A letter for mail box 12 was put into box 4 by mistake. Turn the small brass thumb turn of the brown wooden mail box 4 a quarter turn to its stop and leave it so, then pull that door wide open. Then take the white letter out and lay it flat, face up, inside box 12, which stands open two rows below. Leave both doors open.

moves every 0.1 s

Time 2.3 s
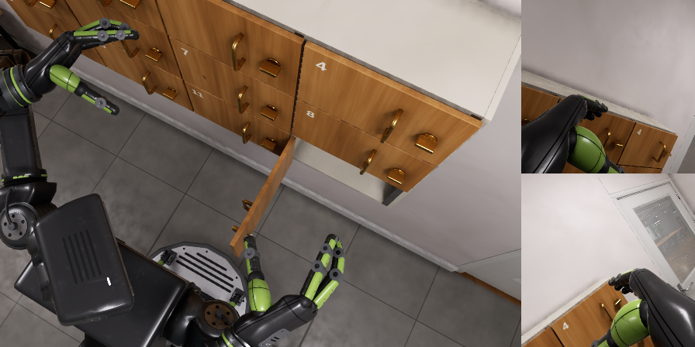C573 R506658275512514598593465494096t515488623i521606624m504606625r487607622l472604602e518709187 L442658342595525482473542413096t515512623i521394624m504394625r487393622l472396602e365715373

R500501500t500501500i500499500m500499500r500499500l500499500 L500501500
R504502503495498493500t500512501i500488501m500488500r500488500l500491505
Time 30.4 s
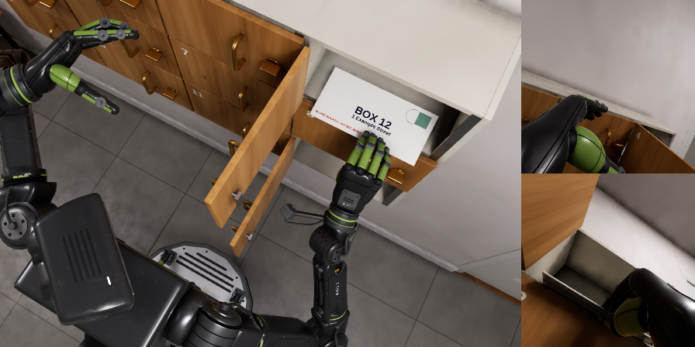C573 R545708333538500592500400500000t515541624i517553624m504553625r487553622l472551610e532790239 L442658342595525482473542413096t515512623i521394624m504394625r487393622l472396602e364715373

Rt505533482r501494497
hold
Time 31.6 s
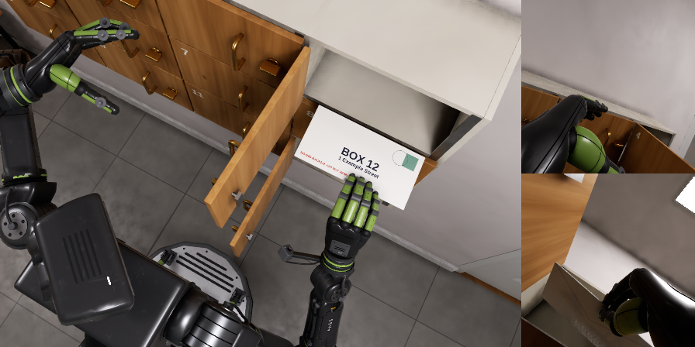C573 R537703308532475592481404481000t517543623i519555625m503552625r487550621l473549609e522796223 L442658342595525482473542413096t515512623i521394624m504394625r487393622l472396602e364715373

R498510460511500496500t501530484i500477489r501498499
R500508471508500497500
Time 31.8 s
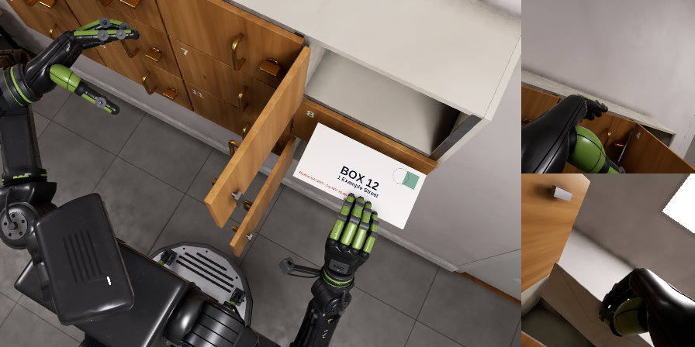C573 R537705299531468589478406474000t517543623i520555626m503552625r488550621l473549609e514801219 L442658342595525482473542413096t515512623i521394624m504394625r487393622l472396602e364715373

R500504487
hold
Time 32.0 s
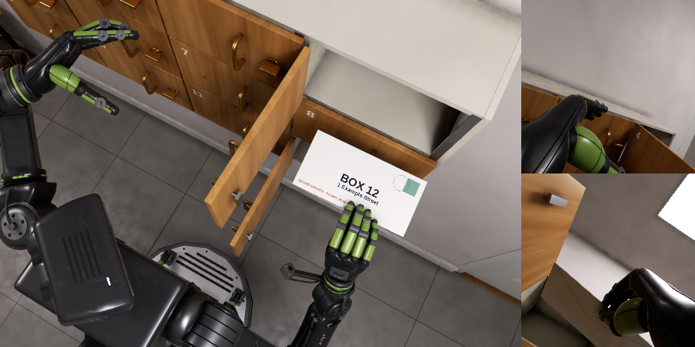C573 R537705298530466589477407472000t517543623i520555626m503552625r488550621l473549609e511802218 L442658342595525482473542413096t515512623i521394624m504394625r487393622l472396602e364715373

hold
R503527498506501495500
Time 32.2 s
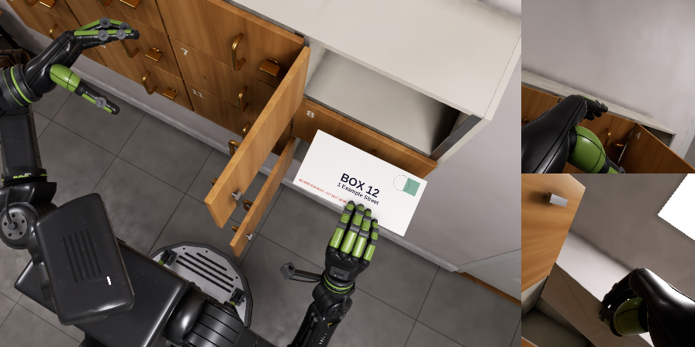C573 R537705298530466589477407472000t517543623i520555626m503552625r488550621l473549609e511802218 L442658342595525482473542413096t515512623i521394624m504394625r487393622l472396602e364715373

R504554495511503491500t500530484r500498499
R503566496510503491500
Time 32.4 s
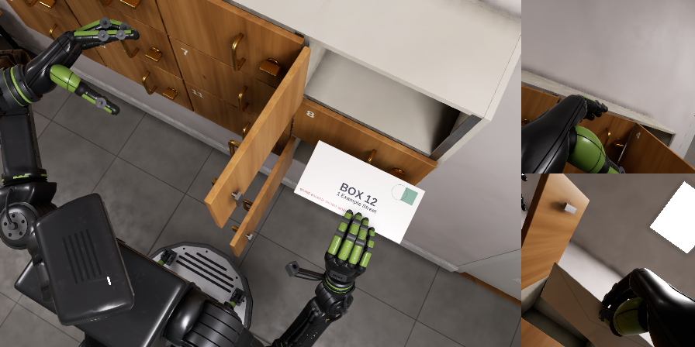C573 R538719296530455584469412464000t517543623i520555626m503552625r488550621l473549609e499809221 L442658342595525482473542413096t515512623i521394624m504394625r487393622l472396602e364715373

R502566498507502493500
R501568499e462510503
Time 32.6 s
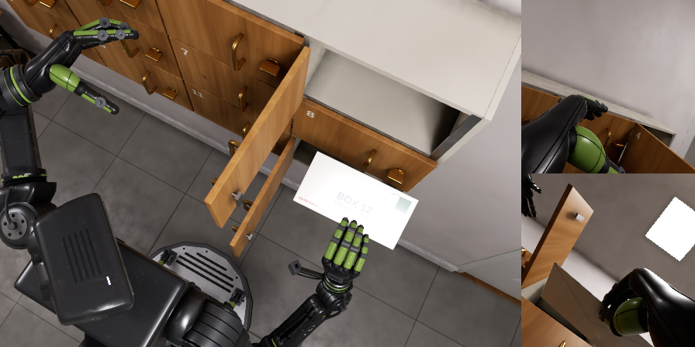C573 R538733296529450582465415460000t517543623i520555626m503552625r488550621l473549609e489812222 L442658342595525482473542413096t515512623i521394624m504394625r487393622l472396602e364715373

R500569500e470505498
R499568502t499530484e482499489
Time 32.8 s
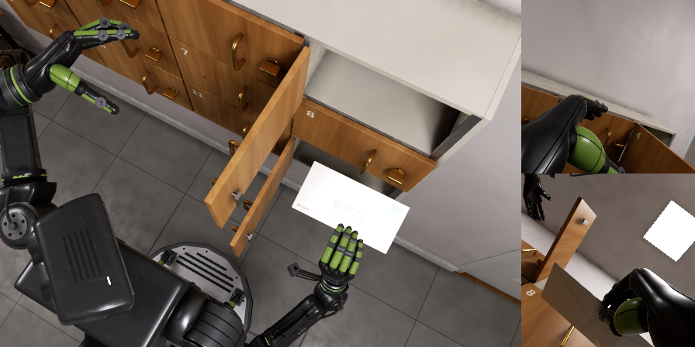C573 R538748296529450581465415460000t517543623i520555626m503552625r488550621l473549609e482814222 L442658342595525482473542413096t515512623i521394624m504394625r487393622l472396602e364715373

R498566504498500500500e490497488
R494563508495500501500e495496487
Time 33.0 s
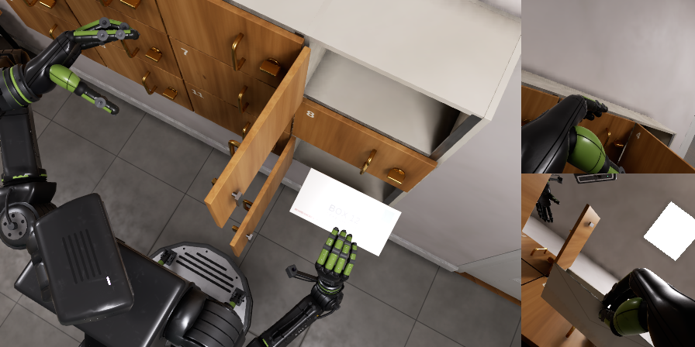C573 R538758296529450582465415461000t517543623i520555626m503552625r488550621l473549609e480813220 L442658342595525482473542413096t515512623i521394624m504394625r487393622l472396602e364715373

R490559514492501502500e494498490
R488556517491502503500e497497491
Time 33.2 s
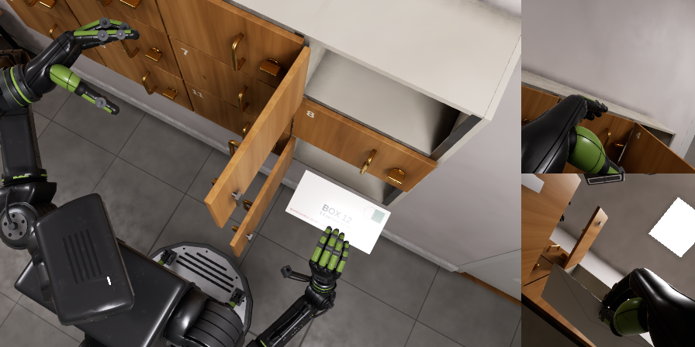C573 R535774300531457585466412467000t517543623i520555626m503552625r488550621l473549609e478813218 L442658342595525482473542413096t515512623i521394624m504394625r487393622l472396602e364715373

R489552520490502503500t498529484e500498496
R497543526490501503500
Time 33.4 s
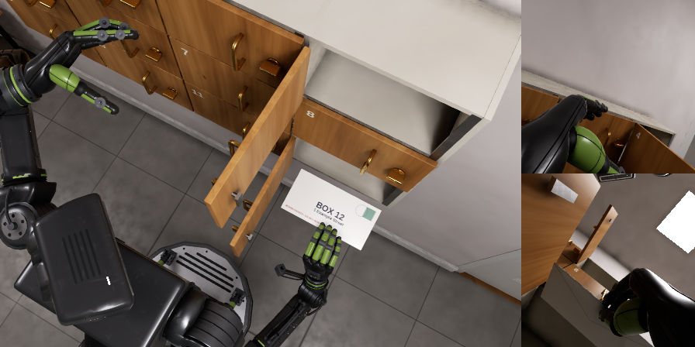C573 R533783304533462586467410472000t516543623i520555626m503552625r488550621l473549609e478812217 L442658342595525482473542413096t515512623i521394624m504394625r487393622l472396602e364715373

R506533533490501502500
R513523539490500502500
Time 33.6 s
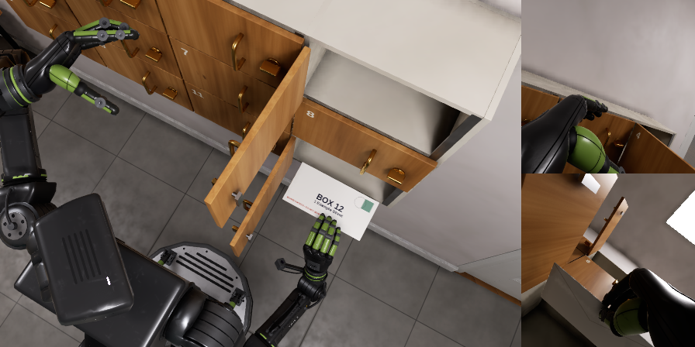C573 R535792313534470589469407481000t516543623i520555626m503552625r488550621l473549609e480813220 L442658342595525482473542413096t515512623i521394624m504394625r487393622l472396602e364715373

R517517541490500502500
R518514540492500501500
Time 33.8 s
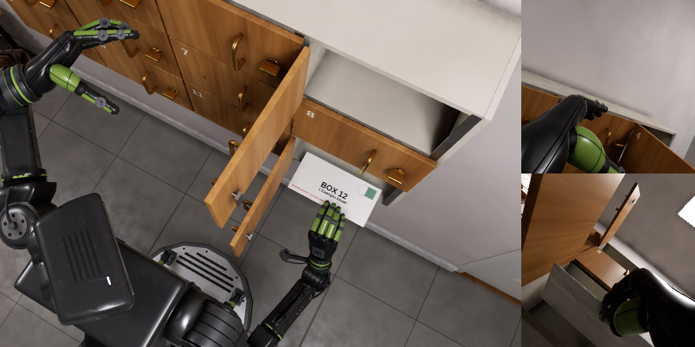C573 R538794320535475591470406486000t516543623i520555626m503552625r488550621l473549609e484814225 L442658342595525482473542413096t515512623i521394624m504394625r487393622l472396602e364715373

R517513537493500501500
R515512531495500501500
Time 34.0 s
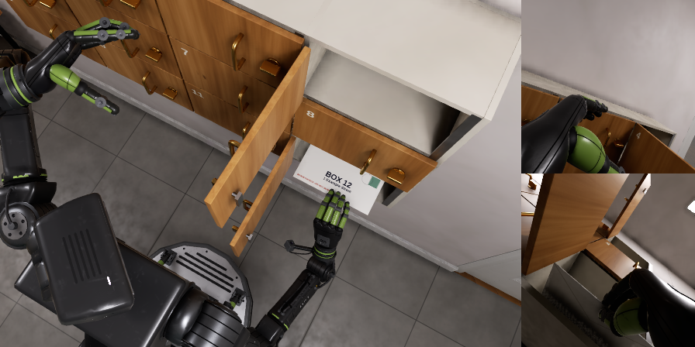C573 R543798330535481592471405491000t516543623i520555626m503552625r488550621l473549609e489815232 L442658342595525482473542413096t515512623i521394624m504394625r487393622l472396602e364715373

R512511524496500502500
R507511515497500502500t497529485r500499500
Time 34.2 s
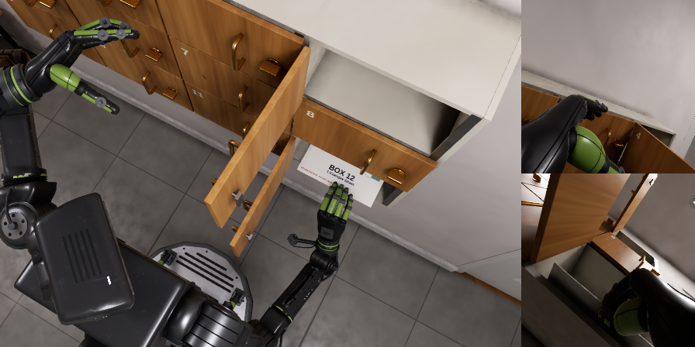C573 R545800334535483592472404493000t516543623i520555626m503552625r488550621l473549609e492815236 L442658343595525482473542413096t515512623i521394624m504394625r487393622l472396602e364715373

R503511507497500502500
R501508501498500502500
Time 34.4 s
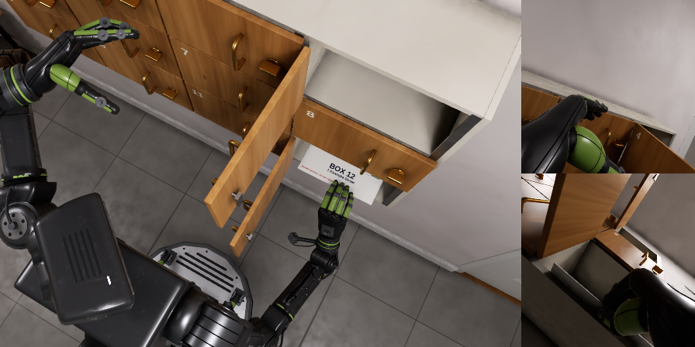C573 R546803336535486593474404495000t516543623i520555626m503552625r488550621l473549609e492815238 L442658343595525482473542413096t515512623i521394624m504394625r487393622l472396602e364715373

hold
hold
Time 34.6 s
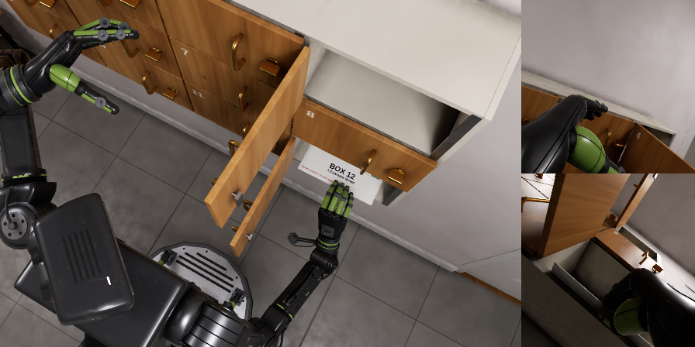C573 R546803336535486593474403495000t516543623i520555626m503552625r488550621l473549609e492815238 L442658342595525482473542413096t515512623i521394624m504394625r487393622l472396602e364715373

Rt498522490i500482492m502493497
Rt499508497i500494498m501498499r500499500
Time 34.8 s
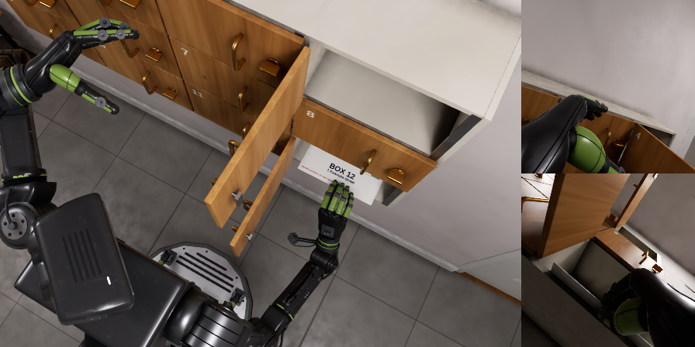C573 R546803336535486593474403495000t518542624i525555626m504552625r488550621l473549609e492815237 L442658342595525482473542413096t515512623i521394624m504394625r487393622l472396602e364715373

Rt500499500i498501500m499501500r500501500l500501500
Rt497498499i495504500m499504500r500504500l500504500
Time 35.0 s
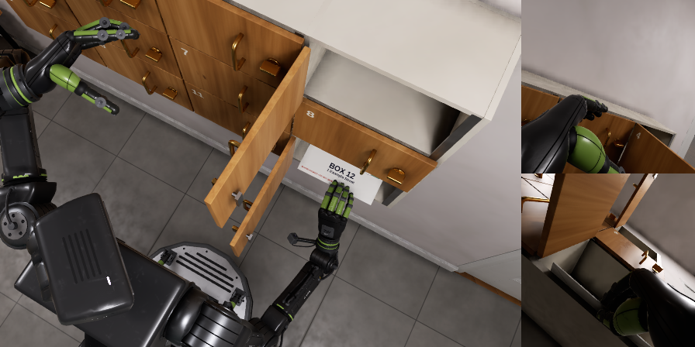C573 R546803336535486593474403495000t518541624i522556626m503553625r488550621l473549609e492815237 L442658342595525482473542413096t515512623i521394624m504394625r487393622l472396602e364715373

Rt498496500i499505500m499505500r500506500l500505500
Rt498482500i499514500m499520501r500516501l499518501
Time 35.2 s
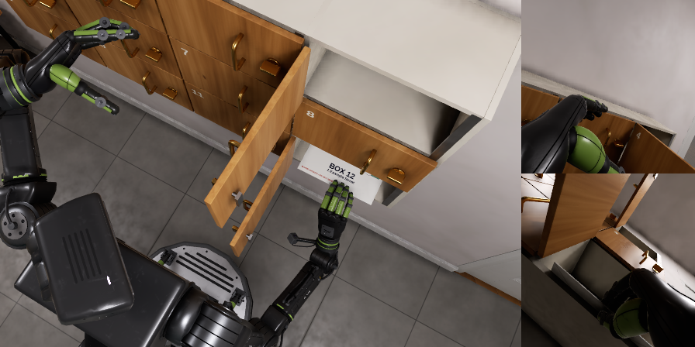C573 R546803336535486593474403495005t516538624i521560626m503557625r488555621l473553609e492815237 L442658343595525482473542413096t515512623i521394624m504394625r487393622l472396602e364715373

Rt499471501i499525499m500528500r500527500l499527502
Rt499469500i500528499m501529500r500531500l499529501
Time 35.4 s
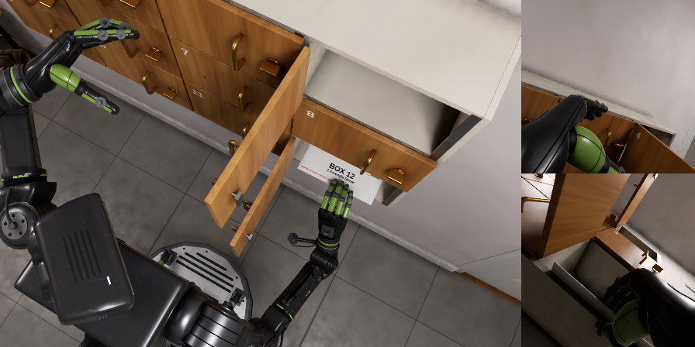C573 R546803336535486593474403495042t515519625i520576626m502577626r488573622l472573611e492815237 L442658342595525482473542413096t515512623i521394624m504394625r487393622l472396602e364715373

Ri501519499l500523499
Ri501508500m501508500r500512500l501513498
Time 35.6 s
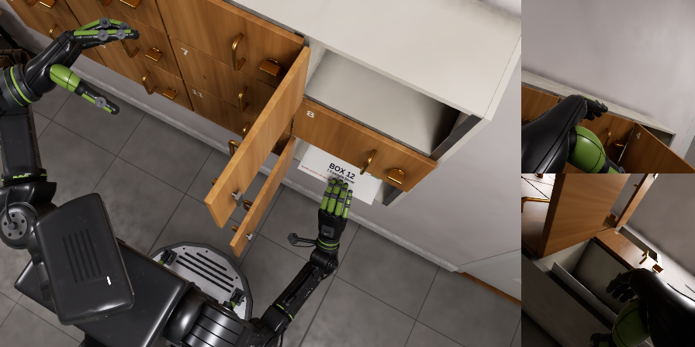C573 R546803336535486593474403495068t515506624i521589625m503588625r488587622l471588610e492815237 L442658342595525482473542413096t515512623i521394624m504394625r487393622l472396602e364715373

Rt500497500
Rr500502500l501502499
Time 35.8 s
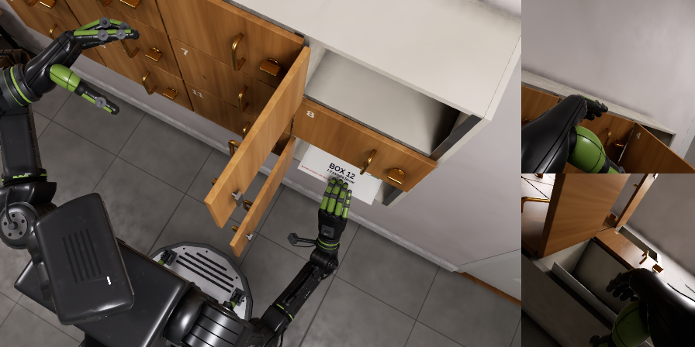C573 R546803336535486593474403495070t515504624i521590625m504589625r487590622l472591609e492815237 L442658342595525482473542413096t515512623i521394624m504394625r487393622l472396602e364715373

hold
hold
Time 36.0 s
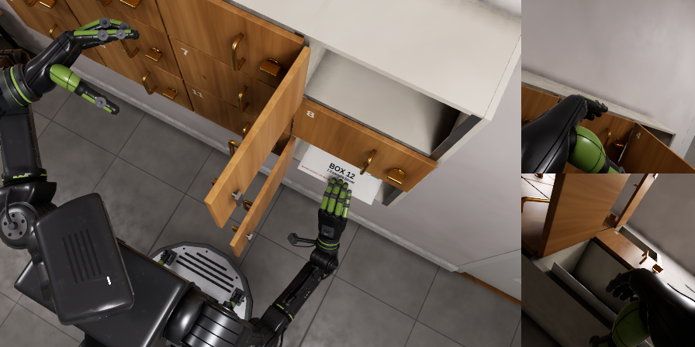C573 R546803336535486593474403495070t515504624i521589626m504589626r487590622l473588609e492815237 L442658342595525482473542413096t515512623i521394624m504394625r487393622l472396602e364715373

R499501499
hold
R499501498499501501500
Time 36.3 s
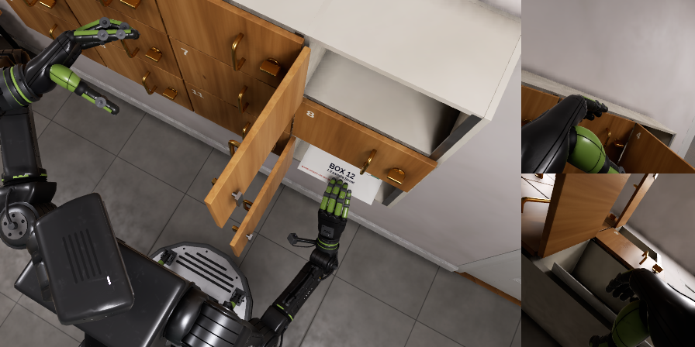C573 R546803335535486593474403495070t515504624i521589626m504589626r487590622l473588609e492815237 L442658342595525482473542413096t515512623i521394624m504394625r487393622l472396602e364715373

R496502494492502507500
R492504490484503513500
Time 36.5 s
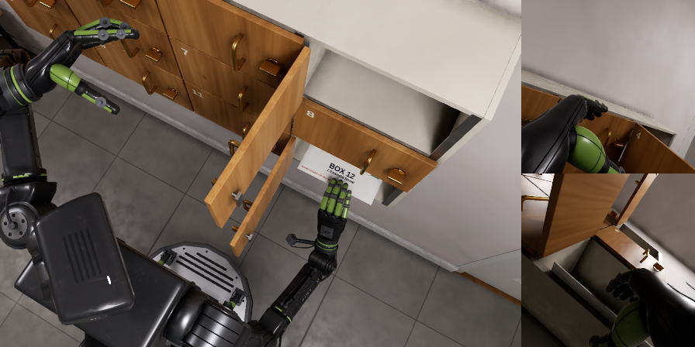C573 R545804335537492593479402501070t515504624i521589626m504589625r487590622l473588610e490815234 L442658343595525482473542413096t515512623i521394624m504394625r487393622l472396602e364715373

R490504487480504516500
R491504487480504516500
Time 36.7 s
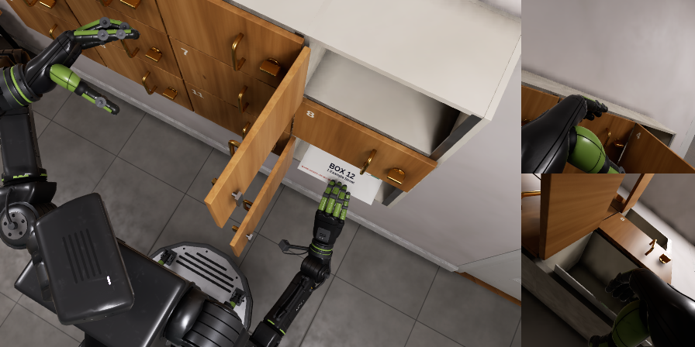C573 R543805332539511591491402516070t515504624i521589626m504589625r487590622l473588610e486814224 L442658342595525482473542413096t515512623i521394624m504394625r487393622l472396602e364715373

R491505488480504516500
R492506489480504517500
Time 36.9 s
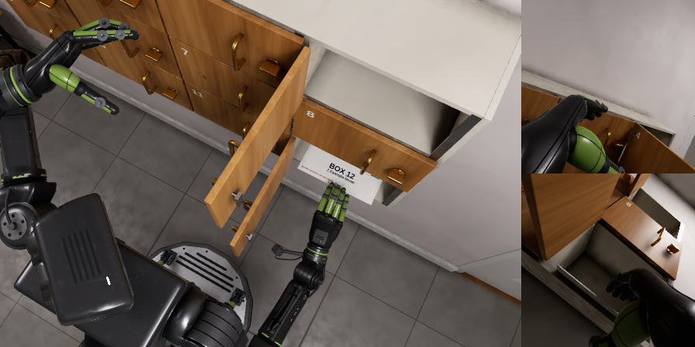C573 R541807329539529587503405531070t515504624i521589626m504589625r487590622l473588610e485811216 L442658342595525482473542413096t515512623i521394624m504394625r487393622l472396602e364715373

R492505490481504516500
R494505492482504514500
